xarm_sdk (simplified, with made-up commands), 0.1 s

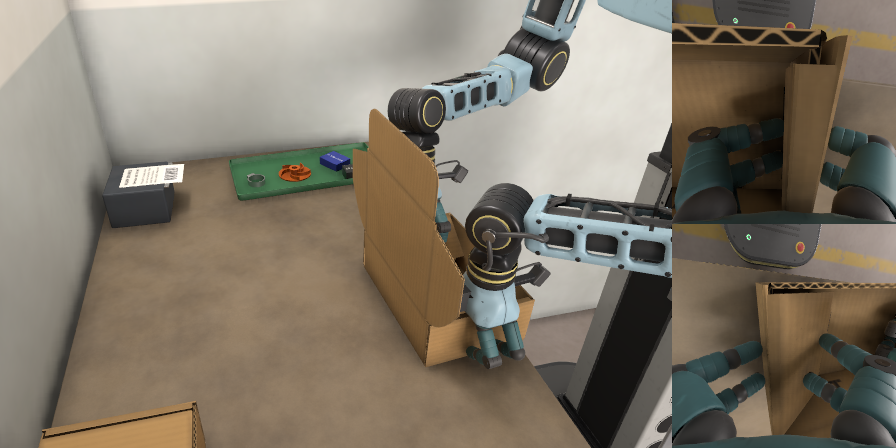R 376 -84 41, 3 26 -97, -11 96 25, 53, tips 19 -26 111, 19 43 127, -19 27 111, -19 -27 111. L 358 119 -2, -1 0 -100, -11 99 0, 4, tips 19 15 108, 19 -6 107, -19 -6 108, -19 14 108. Base. Camera 666 579 554, -19 -81 -55, -97 23 -1
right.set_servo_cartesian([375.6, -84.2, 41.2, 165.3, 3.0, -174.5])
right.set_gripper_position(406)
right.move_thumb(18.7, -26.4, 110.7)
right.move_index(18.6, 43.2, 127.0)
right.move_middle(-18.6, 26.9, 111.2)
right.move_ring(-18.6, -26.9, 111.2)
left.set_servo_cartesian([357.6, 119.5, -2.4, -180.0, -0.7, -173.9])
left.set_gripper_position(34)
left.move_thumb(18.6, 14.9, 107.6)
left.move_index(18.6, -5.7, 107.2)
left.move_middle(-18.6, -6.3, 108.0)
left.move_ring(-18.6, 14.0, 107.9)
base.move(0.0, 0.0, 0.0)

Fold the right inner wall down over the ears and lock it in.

right.set_servo_cartesian([375.7, -88.2, 29.5, 172.9, 2.0, -174.7])
right.set_gripper_position(377)
right.move_thumb(18.7, -24.2, 108.5)
right.move_index(18.6, 42.0, 127.4)
right.move_middle(-18.6, 27.9, 111.2)
right.move_ring(-18.6, -24.7, 109.0)
left.set_servo_cartesian([357.6, 119.4, -2.8, -179.9, -0.8, -173.9])
left.set_gripper_position(0)
left.move_thumb(18.6, 11.5, 105.6)
left.move_index(18.6, 1.0, 101.6)
left.move_middle(-18.6, -0.1, 103.7)
left.move_ring(-18.6, 5.1, 101.1)
base.move(0.0, 0.1, 0.0)
